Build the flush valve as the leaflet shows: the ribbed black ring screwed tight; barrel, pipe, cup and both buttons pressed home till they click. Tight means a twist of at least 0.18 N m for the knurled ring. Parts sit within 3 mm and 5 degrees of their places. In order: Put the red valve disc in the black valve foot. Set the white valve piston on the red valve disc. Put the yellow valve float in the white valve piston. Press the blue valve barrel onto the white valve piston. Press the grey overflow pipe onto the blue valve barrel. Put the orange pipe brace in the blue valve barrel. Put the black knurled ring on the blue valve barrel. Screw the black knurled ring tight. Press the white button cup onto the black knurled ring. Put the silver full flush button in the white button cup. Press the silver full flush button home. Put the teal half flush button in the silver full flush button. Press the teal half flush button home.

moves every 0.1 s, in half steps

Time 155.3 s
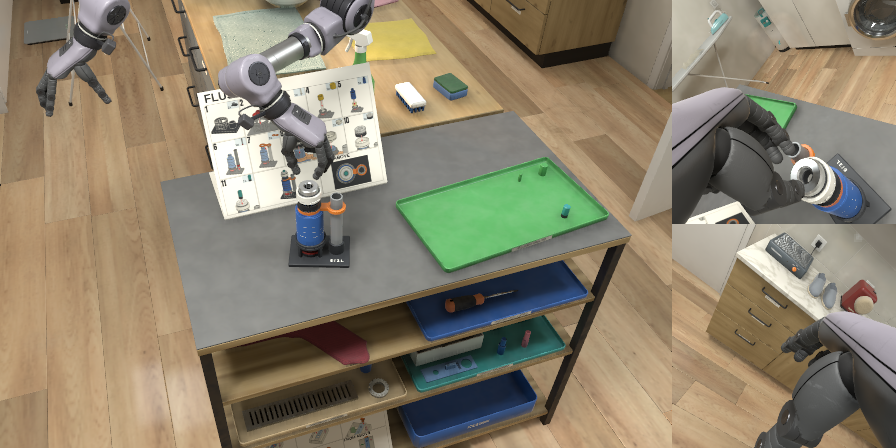C544 R364692540500600500405500467096t515488623i526605624m505606625r484606622l460602603e422640623 L485710507500600500402500520027t515474625i522432625m505432625r489460566l473463559e506658580

Lt500507500i501493500m500493500
Lt500510500i501490500m500490500
hold
hold
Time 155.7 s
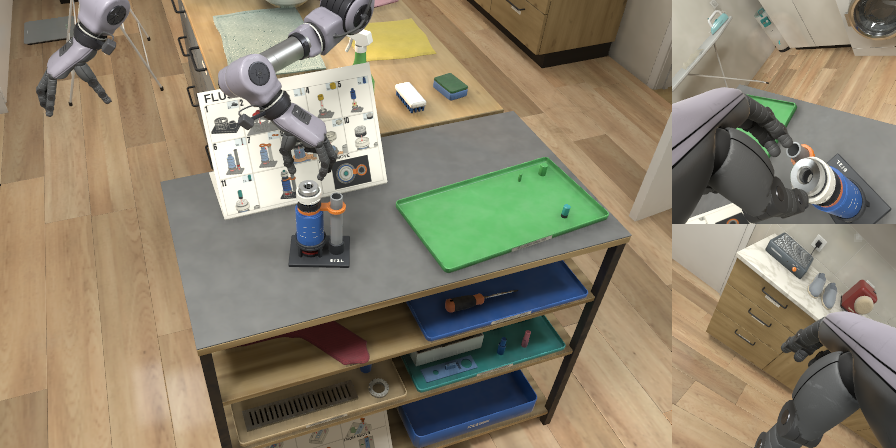C544 R364692540500600500405500467096t515488623i526605624m505606625r484606622l460602603e422640623 L485710507500600500402500520046t515483625i523422625m505422625r489460566l473463559e505658580

hold
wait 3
L500504500
L501522497
L501540497t500499500i500501500m500501500
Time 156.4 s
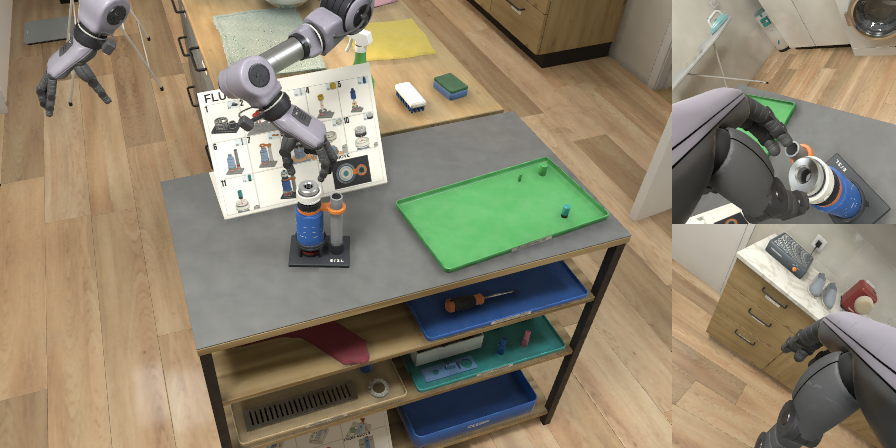C544 R364692540500600500405500467096t515488623i526605624m505606625r484606622l460602603e422640623 L485712507500600500402500520047t515484625i523422625m505422625r489460566l473463559e505658579

L500540500
L501528502
L500514500i500501500
hold
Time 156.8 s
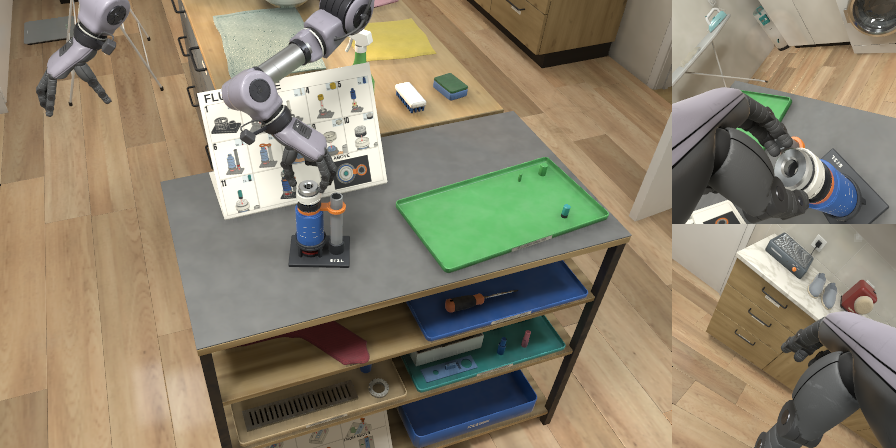C544 R364692540500600500405500467096t515488623i526605624m505606625r484606622l460602603e422640623 L486719507500600500402500519046t515483625i523422625m505423625r489460566l473463559e505657578

L500500500
Lt500497500i500502500m500502500
L500502500t500494500i500505500m500505500
Lm500505500
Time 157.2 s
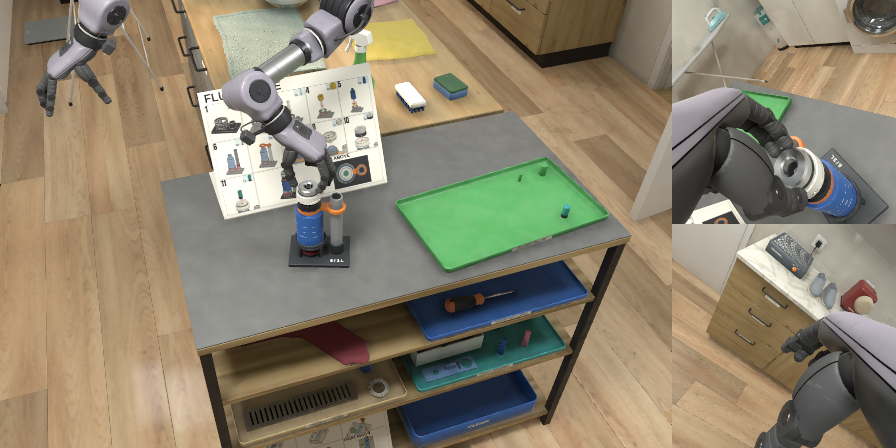C544 R364692540500600500405500467096t515488623i526605624m505606625r484606622l460602603e422640623 L486719507500600500402500520039t515480625i523425625m505426626r489460566l473463559e505657579

L500502500t500497500i500501500m500501500
Lt501492498i500504499m500503499r500500498l500500499
Lt501486497i499507499m500506498r500500497l500500497
Lt501485496m500507497
Li499509499m500508498r500500497
Lr500500497l500500498
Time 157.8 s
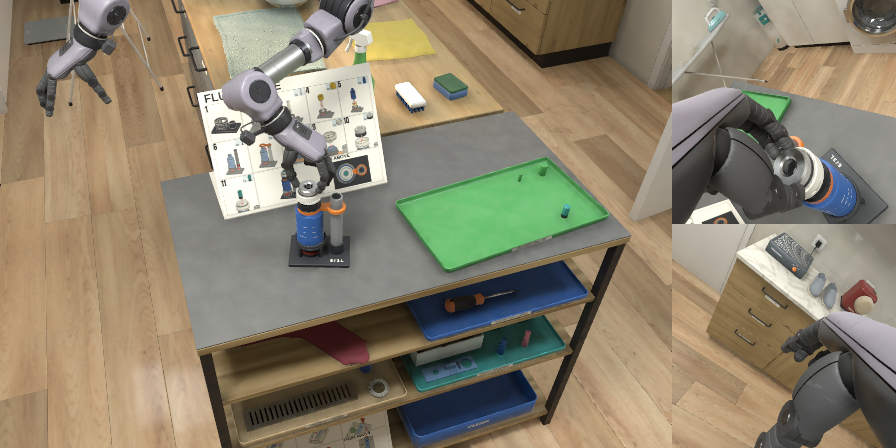C544 R364692540500600500405500467096t515488623i526605624m505606625r484606622l460602603e422640623 L485719507500600500402500520034t514476624i523427625m505427625r489460563l473463557e505657578

Lt502488498m500507499l500500498
Lt501493499i500505499m500504499r500500497l500500498
L500500500t501492499l500500498
L500496500t502486497i499508498m500506498r500499497l500499498
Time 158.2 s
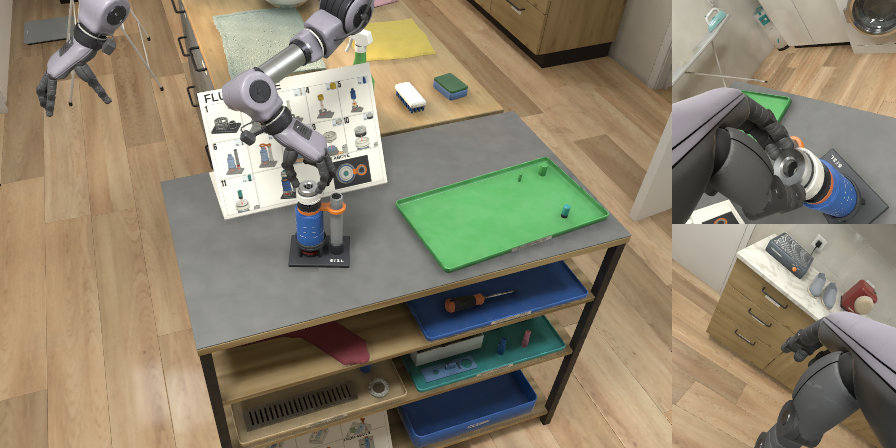C544 R364692540500600500405500467096t515488623i526605624m505606625r484606622l460602603e422640623 L486719507500600500402500520035t514478624i523427625m505428625r489460559l473463554e505657579

L500494500t502485496m500507498l500499498
L499494498t502483496i499509498m500508498r500499498
L499494498t502481495i499510498m500509497r500499499l500499499
Lr500499499l500499499
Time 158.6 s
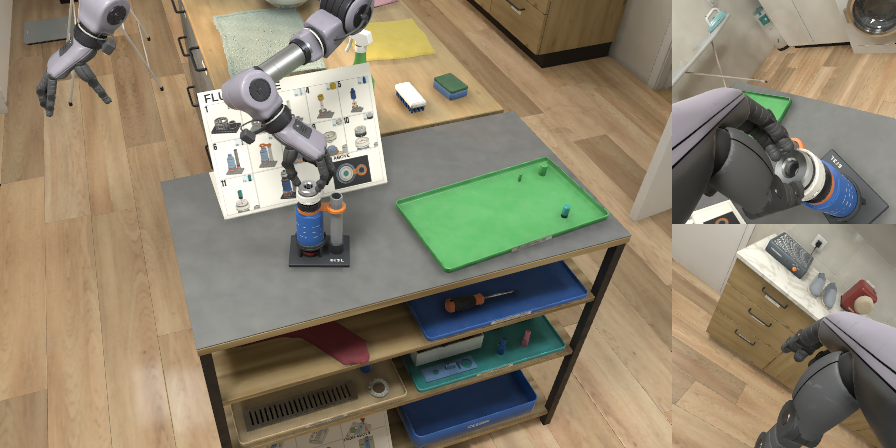C544 R364692540500600500405500467096t515488623i526605624m505606625r484606622l460602603e422640623 L486718507500600500402500520027t515472623i523430625m505430625r488459557l473461552e505657579

L501502502502500499500t501491498i500504499m500504498r500498499
Li500503499m500505498r500499500
Lt501492498i500504499l500499500
L501502502t501494499i500502500m500504499
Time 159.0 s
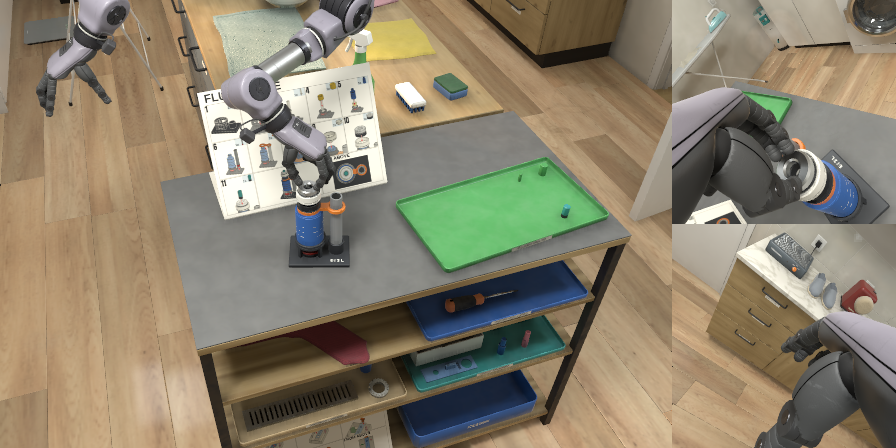C544 R364692540500600500405500467096t515488623i526605624m505606625r484606622l460602603e422640623 L486718507500600500402500520024t515470623i522432624m505430625r488457557l472460552e505657578

L501490502t501496499m500503499r500500499l500499499
L501478502t501498499i500501500
L508478502t500501500i500501500m500502500
L521484505t499509502i500497501m500498501r500502508l501502506
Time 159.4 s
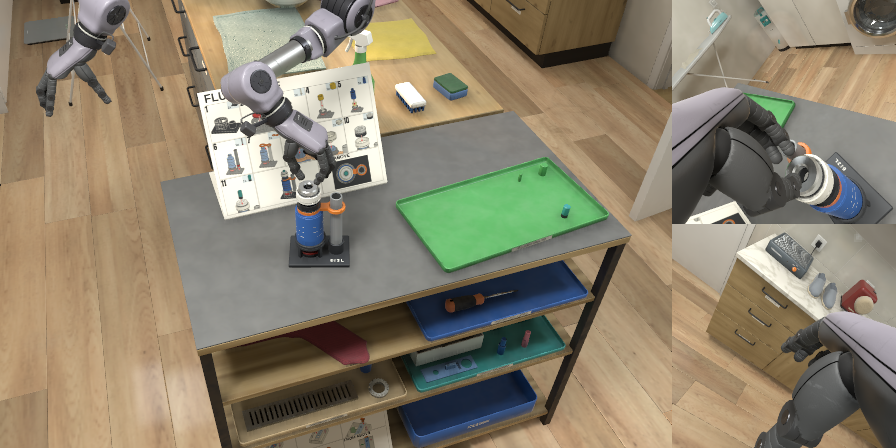C544 R364692540500600500405500467096t515488623i526605624m505606625r484606622l460602603e422640623 L487714507500600500402500520020t515468622i522433624m505433624r488458556l472460551e506658579

L559490511500502500500r500502507
L596490518500506500500t500506502
L618496525500506500500m500499501r500501505l500501504
L621500525500506500500
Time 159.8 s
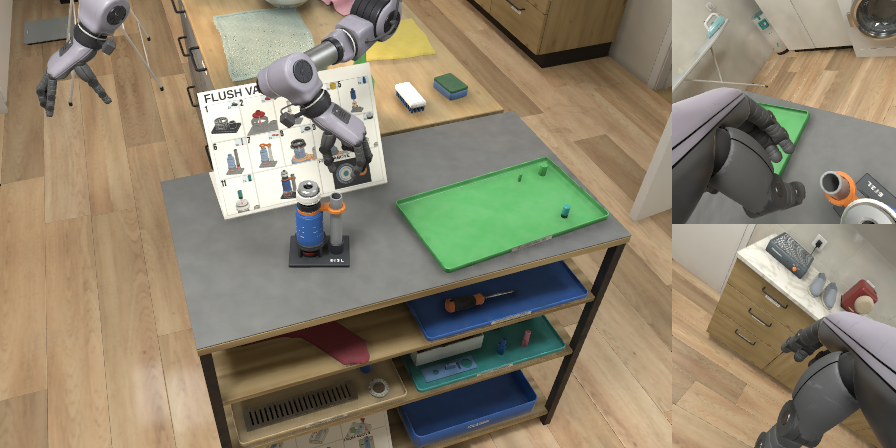C544 R364693540500600500406500467096t515488623i526605624m505606625r484606622l460602603e422640623 L508712511500600500403500523030t515476625i522431625m505431625r489460565l473462558e521665586

L618506525500504500500r500500503
L620510524502504499500l500500501
L618514525502504499500
L617516523500504500500
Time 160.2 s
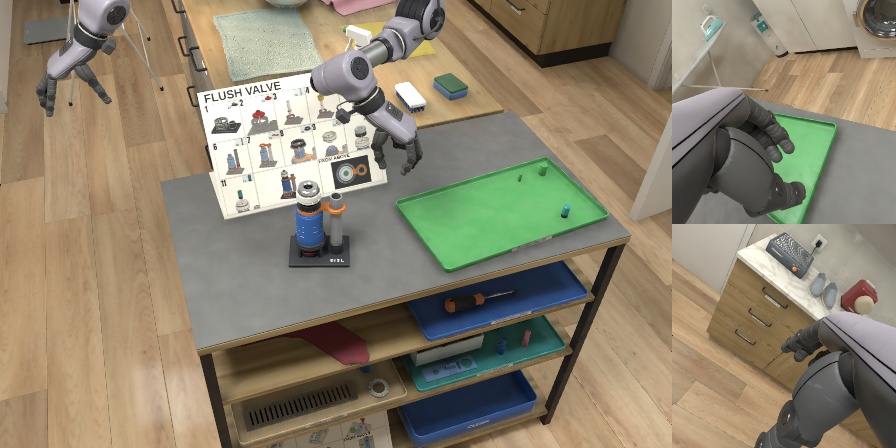C544 R364692540500600500406500467096t515488623i526605624m505606625r484606622l460602603e422640623 L533715517500600501404499526030t515476625i522430625m505431625r489460566l473462559e547669593

L617518523500504500500
L617520523499504498500
L618522525
L615524524500502500500
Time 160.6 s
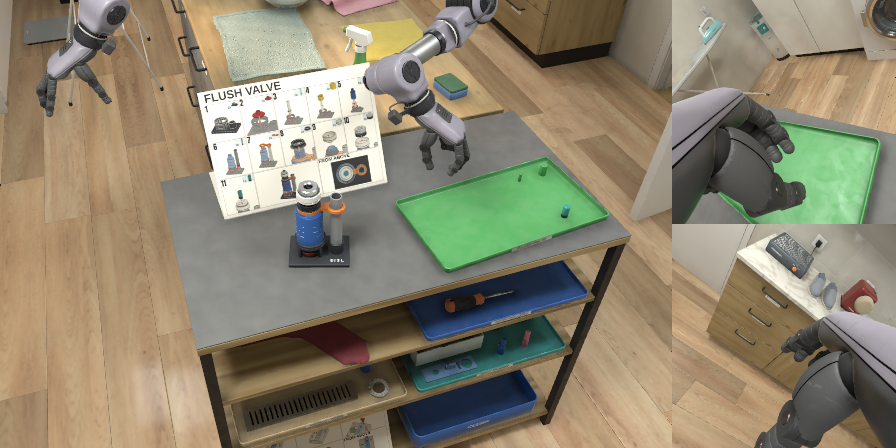C544 R364692540500600500405500467096t515488623i526605624m505606625r484606622l460602603e422640623 L559719522500600500404500529030t515476625i522430625m505431625r489460566l473462560e575663598

L617526523500504500500
L614530522
L617532523502502499500
L614534522
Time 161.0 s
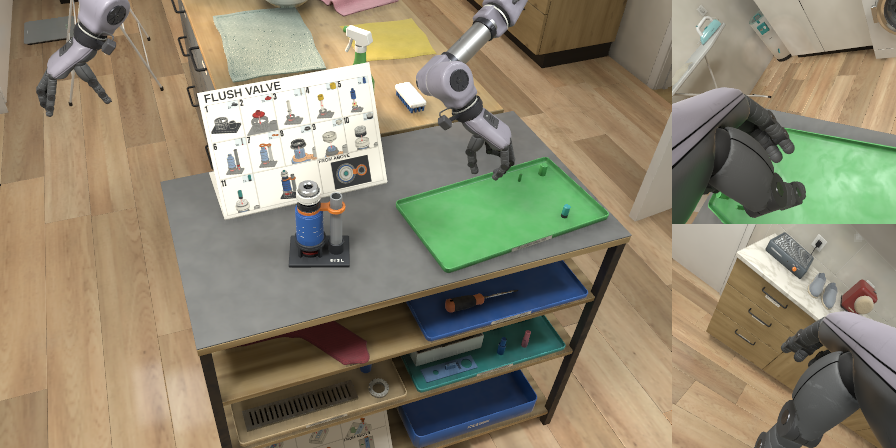C544 R364692540500600500405500467096t515488623i526605624m505606625r484606622l460602603e422640623 L585726527501600501405500531030t515476625i522430625m505431625r489460566l473462560e599648598

L613536523500502500500
L615540524
L613542523
L610544522
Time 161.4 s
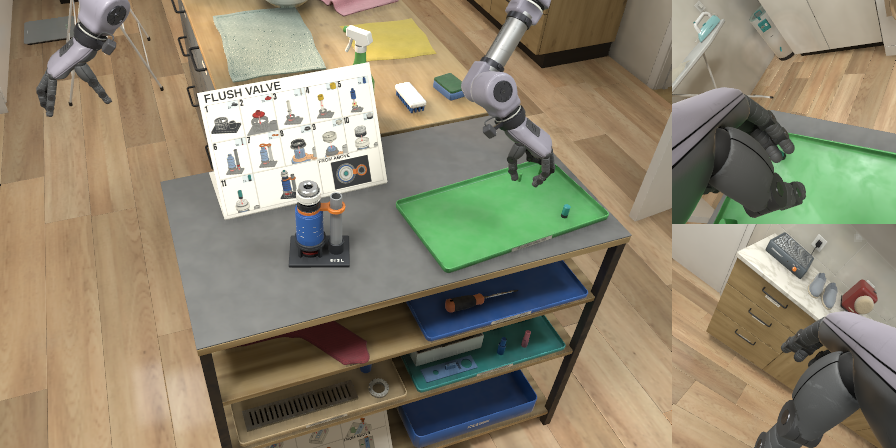C544 R364692540500600500405500467096t515488623i526605624m505606625r484606622l460602603e422640623 L609735532500600501405500532030t515476625i522430625m505431625r489460566l473462560e610636598

L613548523
L606550520500502500500
L597554520
L580554518
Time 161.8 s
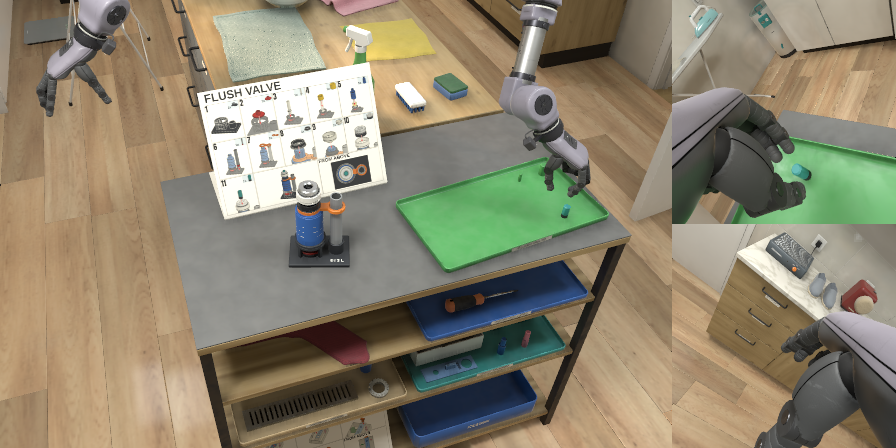C544 R364692540500600500405500467096t515488623i526605624m505606625r484606622l460602603e422640623 L631746536500600501405499532030t515476625i522430625m505431625r489460566l473462560e609637600

L545534512
L514512504
L500502500
hold
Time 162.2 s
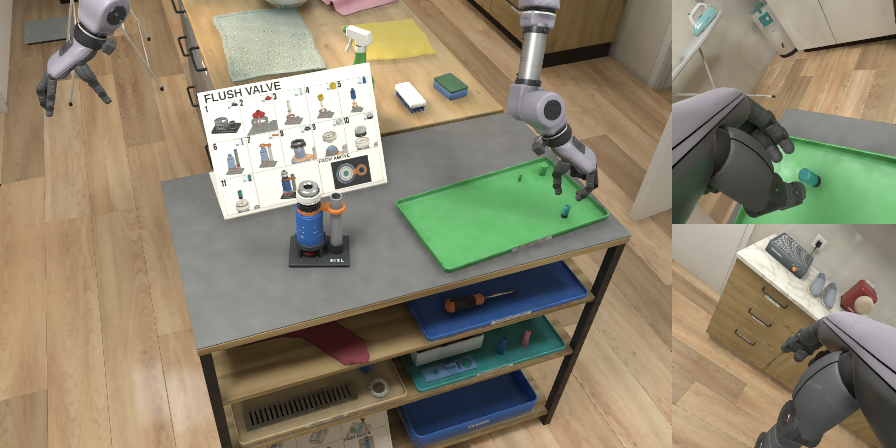C544 R364692540500600500405500467096t515488623i526605624m505606625r484606622l460602603e422640623 L635749537500600501405500532030t515476625i522430625m505431625r489460566l473462560e606640600

L500502500t500499500i500501500m500501500
L504510498
L504520500497500499500t500498500m500502500
L503532501t500496499i500501500
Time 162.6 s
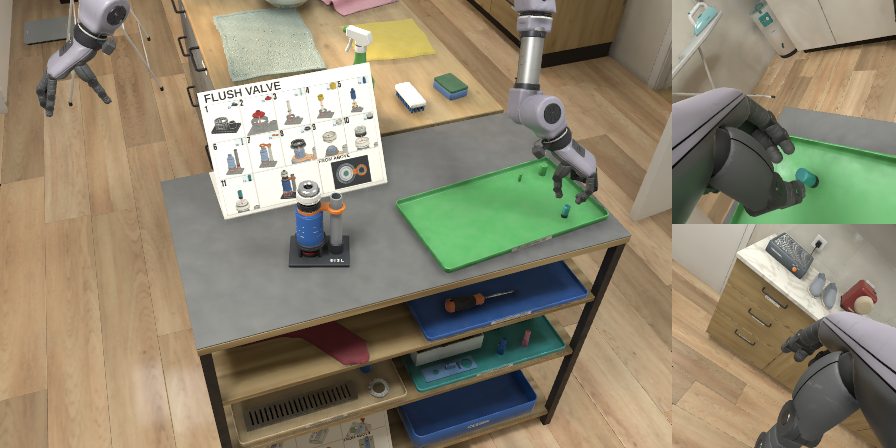C544 R364692540500600500405500467096t515488623i526605624m505606625r484606622l460602603e423640623 L636753537500600500405500532027t515474625i522431625m505432625r489460566l473462560e604643600

L503540501t500492498i500503499m500504499r500500498l500500498
L502538499t500499500i500503500m500502500r500500499l500500501
L500528500t500498500i500501500m500502500l500500499
L501516502t500503501i500499501r500500501l500500501
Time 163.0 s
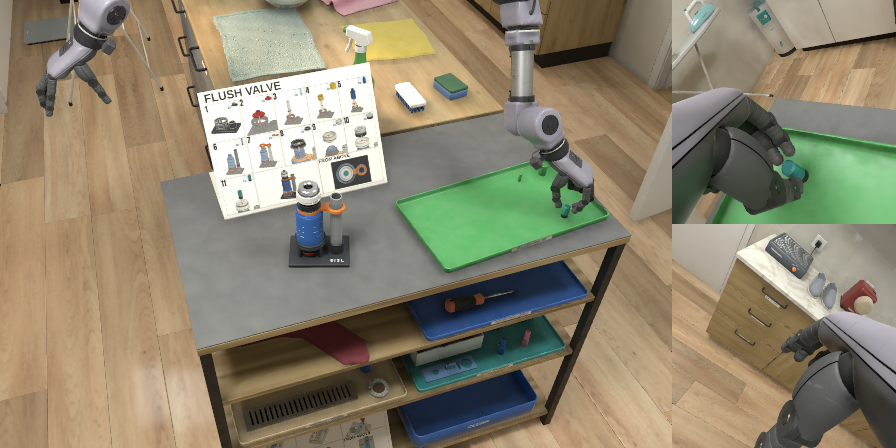C544 R364692540500600500405500467096t515488623i526605624m505606625r484606622l460602603e423640623 L636760537500600500405500533021t515470624i522434625m505435625r489460565l473462559e596650597

Lt500498500i500502500m500504500
Lt500497500i500505500m500505500
Lt500496500m500505500
Lt500496500i500505500
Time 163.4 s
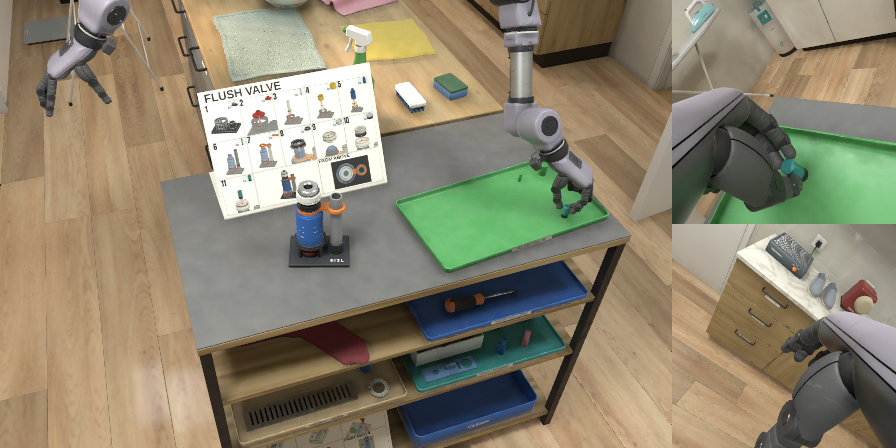C544 R364692540500600500405500467096t515488623i526605624m505606625r484606622l460602603e423640623 L636760537500600500405501532013t515468624i522438625m505440625r489460566l473462560e595651597

Lt500499500i500501500
Lt500493498i500504499m500504498r500500498l500500499
L499498498t501491497i500505498m500505498r500500497l500500497
L499484498t500495499i500503499m500503499
